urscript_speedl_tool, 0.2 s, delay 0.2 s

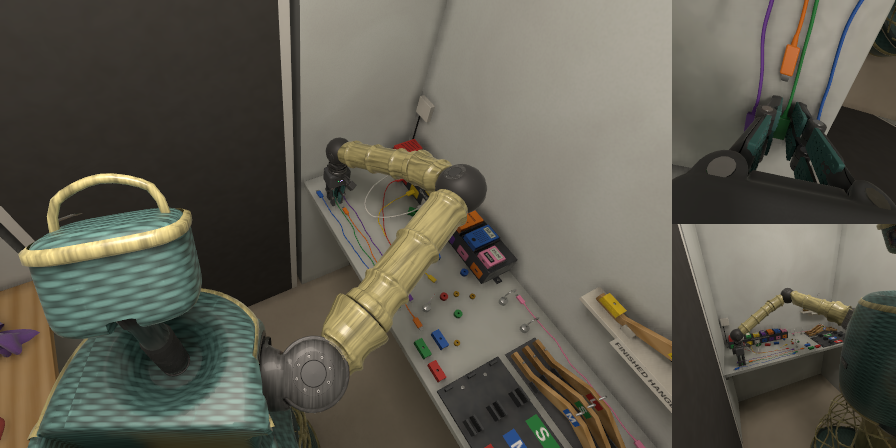R 70 1162 957, 0 100 0, -90 0 -44, 16. Base. Camera 1180, 5 81 58, 100 -6 0

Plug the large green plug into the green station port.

speedl(in_tool([0.002, 0.002, -0.095, 0.00, -0.01, 0.04]), a=5)
rq_move(255)
set_base([0.000, 0.000, 0.00])
